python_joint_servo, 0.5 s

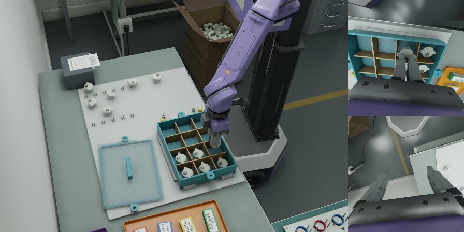R joints 156 28 54 127 -17 -79 90, 330 -74 274, 0 0 -100, 0 100 0, 94. L joints 159 35 -37 108 -11 -41 -17, 353 546 90, 0 0 -100, -5 100 0, 10. Torso joints 719. Base. Camera 646 1285 1036, -15 -67 -73, -98 20 1
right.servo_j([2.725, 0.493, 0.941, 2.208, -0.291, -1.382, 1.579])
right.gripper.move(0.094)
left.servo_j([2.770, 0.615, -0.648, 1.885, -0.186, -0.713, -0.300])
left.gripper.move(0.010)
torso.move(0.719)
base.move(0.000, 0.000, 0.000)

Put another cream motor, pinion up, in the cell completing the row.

right.servo_j([2.725, 0.493, 0.940, 2.207, -0.291, -1.383, 1.579])
left.servo_j([2.738, 0.616, -0.648, 1.881, -0.170, -0.678, -0.260])
left.gripper.move(0.000)
